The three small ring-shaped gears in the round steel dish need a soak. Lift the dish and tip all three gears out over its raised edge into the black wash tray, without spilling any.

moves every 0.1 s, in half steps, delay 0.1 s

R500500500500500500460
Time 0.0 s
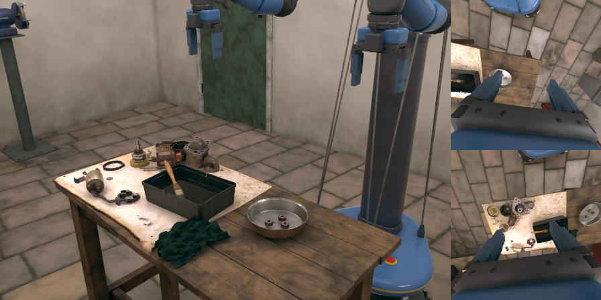C523 R485557573500600500571500429094e548523616 L586563489500600500570500429094e639530543

R508502488499504498460 L500498500
R520504468496508498460 L500494500498500501500
R534508444493514498500 L500490500495500504500
R544514422489522496460 L501486502495500507500
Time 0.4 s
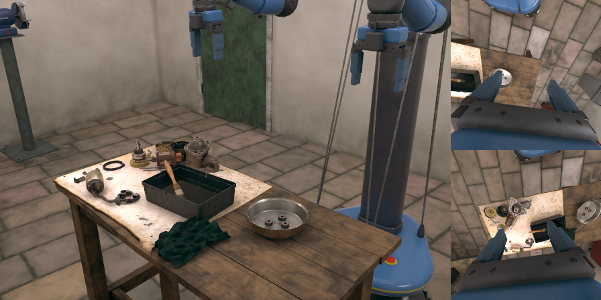C523 R488558568501600498567498426077e548523616 L585562489499600499570500429094e639530543

R551514408488526495462 L503484500495500507500
R553514407488526495500 L503486500494500505500
R553514407488526495500 L500486500494500505500
R551514408485526494500 L500486500495500504500
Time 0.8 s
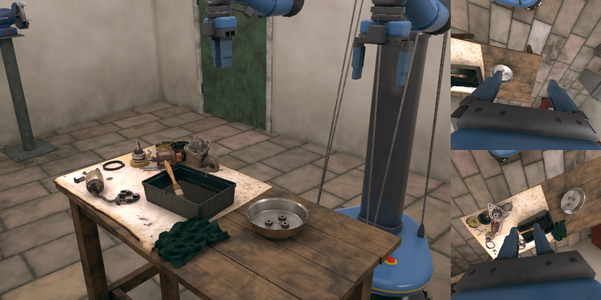C523 R500562548504599489551489415032e552523610 L586559489495600494570500429094e640531545

R550514407485526494500 L500484500495500504500
R551514405486526496500 L501484502495500507500
R553512407486524496500 L501486502495500507500
R553512407486524493500 L501486502494500505500
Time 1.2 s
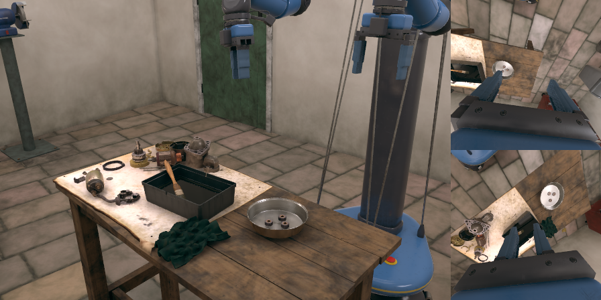C523 R512565527504598479533478408032e556521604 L586556489490599490571500429094e642531546

R550512407486526493500 L500484500494500505500
R550514407486526496500 L500484500495500507500
R543512423487522497500 L500488500497500505500
R528506446490516498500 L500492500497500503500
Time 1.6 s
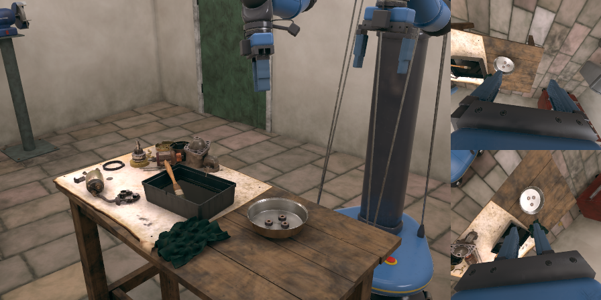C523 R524569507504595469514469406032e559518596 L586552489486598486571500429094e643532548

R514502470
R505500491497502500500
R500500500 L501498502
hold
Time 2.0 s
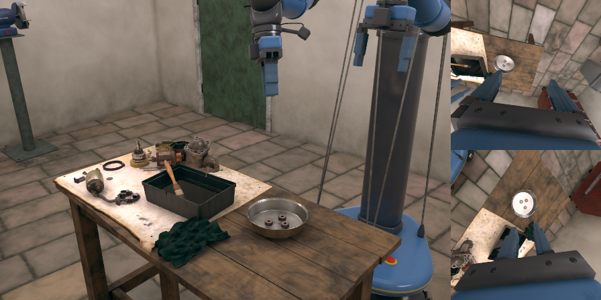C523 R527569502503594466508466406032e561517593 L586552489486598485571500429094e643532548

hold
L500500500
hold
R500504500 L500506500
R500514500e499514498 L500514500e501516502
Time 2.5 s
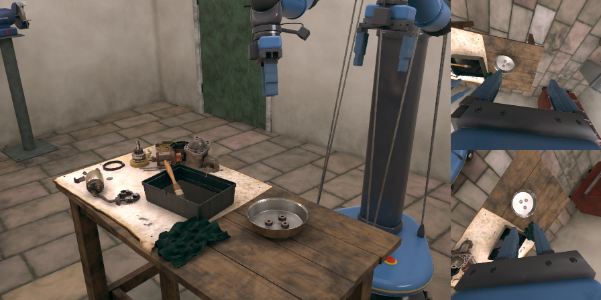C523 R527569502503594466508466406032e561517593 L586552489486598485571500429094e643532548

R500526500e499528498 L500524500e500530500
R500534500e500538500 L500532500e500538500
R500540500e500540500 L500540500e501540502
R500550500e500540500 L500550500e504542505
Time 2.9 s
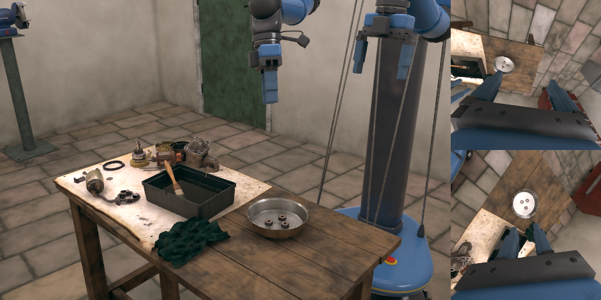C523 R527575502503594466508466406032e561522593 L586557489486598485571500429094e643537548

R500548500e500540500 L500548500e504542505
R501540502e500540500 L501540502e501540502
R501536502e500540500 L500538500e501540502
R500538500e500538500 L500538500e501540502
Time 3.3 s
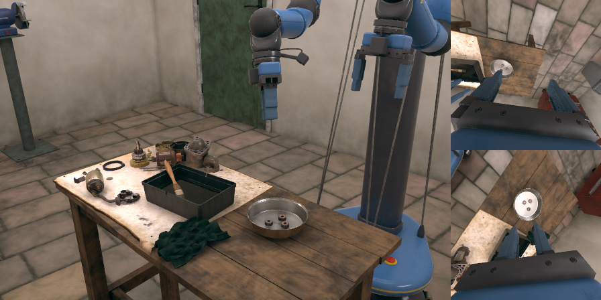C523 R527585501503594466508466406032e561531593 L586568489486598485571500429094e644547549

R500538500e499538498 L500536500e500540500
R500538500e500540500 L500538500e501540502
R500538500e500540500 L500538500e500540500
R500538500e500540500 L500540500e501540502
